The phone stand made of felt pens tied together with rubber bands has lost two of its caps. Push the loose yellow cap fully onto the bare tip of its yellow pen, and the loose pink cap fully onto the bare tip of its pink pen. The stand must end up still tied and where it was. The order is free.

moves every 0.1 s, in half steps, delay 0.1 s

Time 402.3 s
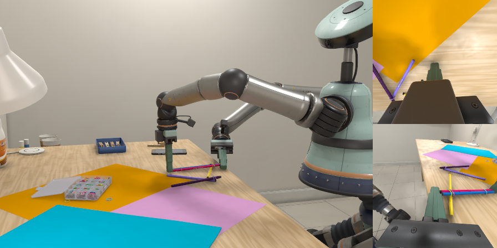C510 R532605614498536407400501503000e591548693 L486607607503600502469499595000e534528559

hold
R487500501
L514506504
L514506504501502494500
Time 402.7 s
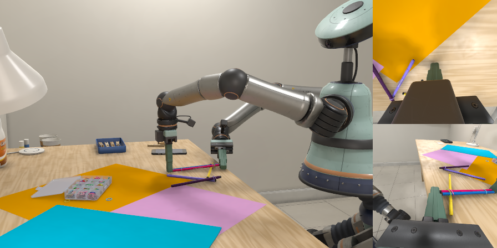C510 R532604613498536407400501503000e591549692 L486607607503600502469499595000e534528559

hold
hold
hold
hold
hold
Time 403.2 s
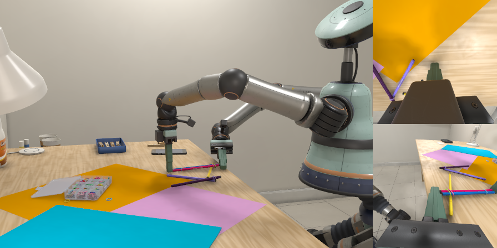C510 R532604613498536407400501503000e591549692 L486607607503600502469499595000e534528559

hold
hold
hold
hold
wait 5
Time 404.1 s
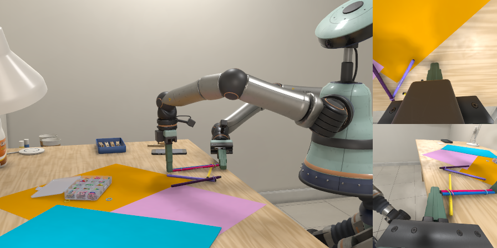C510 R532604613498536407400501503000e591549692 L486607607503600502469499595000e534528559

hold
hold
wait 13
R488498503501506503500 L514508504
R486498502 L515508505
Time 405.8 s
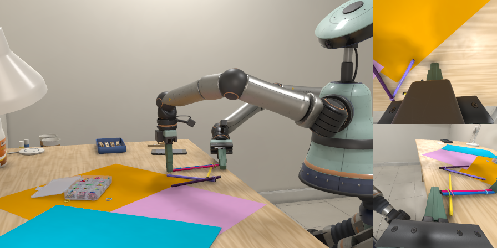C510 R532604613498536407400501503000e591549692 L486607607503600502469499595000e534528559

R483500504 L518508504
R483500504500506500500 L518508504501500492500
L520510504
R481498503
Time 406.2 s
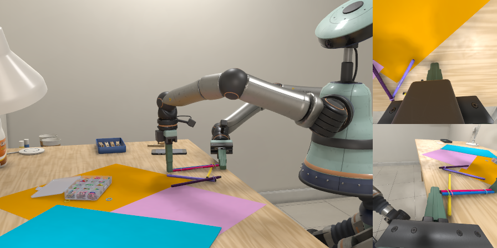C510 R532605613497536407400501504000e591549692 L486607607503600502469499595000e534528559

R479498502501506503500 L522510505500502491500
R479500504
hold
hold
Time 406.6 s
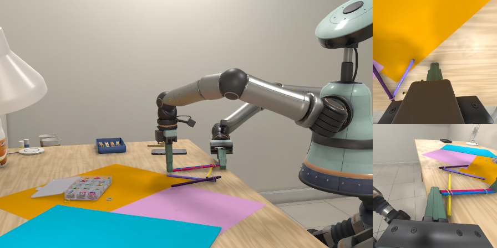C510 R531605613497536407400501504000e591549692 L486607607503600502469499595000e534528559

hold
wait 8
R483498504 L520510504
R485498504501506503500 L518508504
R488498503501504503500 L514508504501502494500
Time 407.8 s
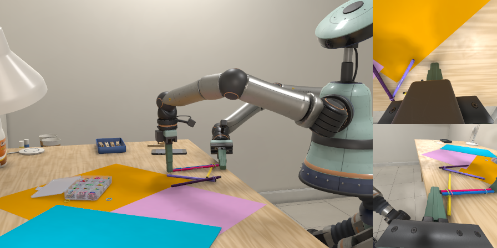C510 R531605613497536407400501504000e591549692 L486607607503600502469499595000e534528559

R490498502501502503500 L512506503500502496500
R493498501 L507506503500500496500
R495500502499502502500 L505504502500500496500
R497500503 L504504502499500497500
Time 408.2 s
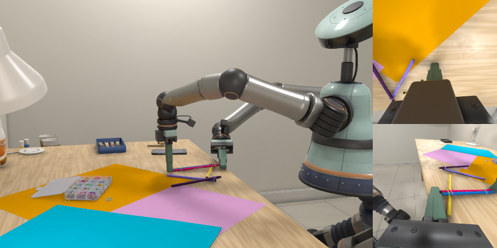C510 R532604613497536407400500503000e591548692 L486607607503600501469500595000e534528560

R497500501500500500500
L502504501
hold
hold
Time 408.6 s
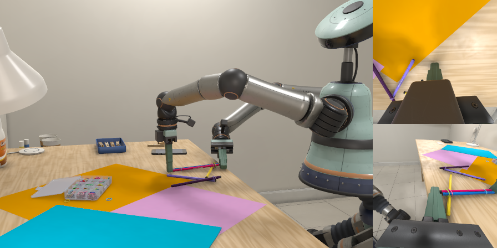C510 R532604614498536407400500503000e591548692 L486607607504600501469500595000e534528560

hold
hold
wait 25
R493500501 L505504502
R491500500500504500500 L507506503501500498500
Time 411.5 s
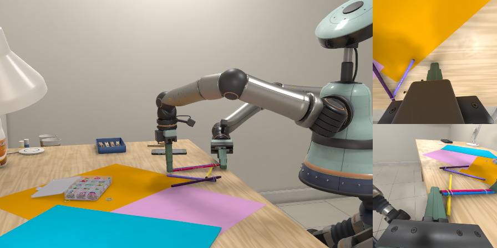C510 R532604614498536407400500503000e591548692 L486607607504600501469500595000e534528560

R488500501 L510506502502502496500
R486500502 L514508504502502495500
R483500504501506503500 L515508505501500494500
R481498503 L520510504501500492500
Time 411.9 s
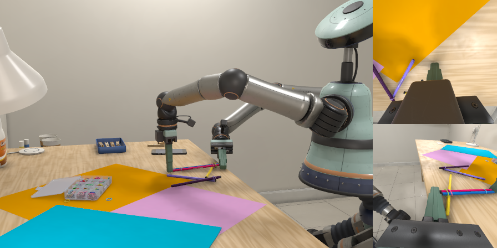C510 R532604613498536407400501503000e591549692 L486607607503600502469499595000e534528559

R479498504 L522510505
R477500503500508500500 L524512506
L524512504500502489500
R476498505501508503500 L526512505
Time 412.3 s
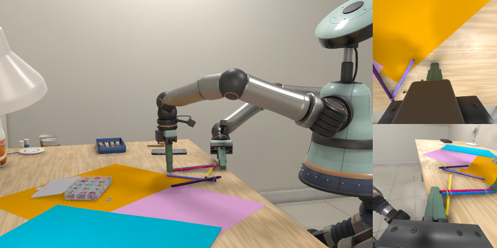C510 R531605613497536407400501504000e591549692 L486607607503600502469499595000e534528559

hold
hold
hold
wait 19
R481498505 L522510505500502491500
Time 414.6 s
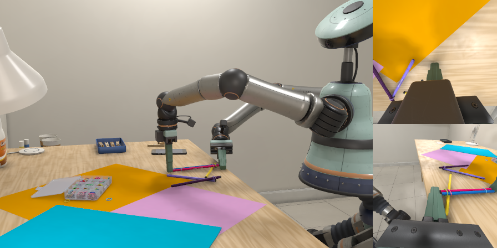C510 R531605613497536407400502504000e591549692 L486607607503600502469499595000e534528559

R483498504501506503500 L520510504
R486498502501504503500 L515508505499500493500
R490498502501502503500 L512508503
R492498503 L510506502500502496500
